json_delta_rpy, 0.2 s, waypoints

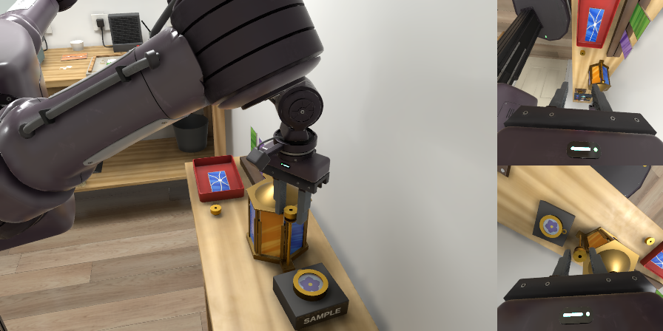R 475 -169 1001, 0 0 -100, -40 92 0, 35. L 445 196 1123, -14 -59 -80, 97 -24 0, 45. Base. Camera 148 -655 1449, 38 76 -52, 89 -45 -1

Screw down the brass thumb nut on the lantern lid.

{"right": {"position": {"x": 0.1, "y": 0.1, "z": 0.0}, "rotation": {"roll": 0.0, "pitch": 0.0, "yaw": -0.1}, "grip": 0.00}, "left": {"position": {"x": 0.2, "y": 0.2, "z": -0.2}}, "base": {"forward": -0.1, "left": 0.1, "turn_left": 0.0}}
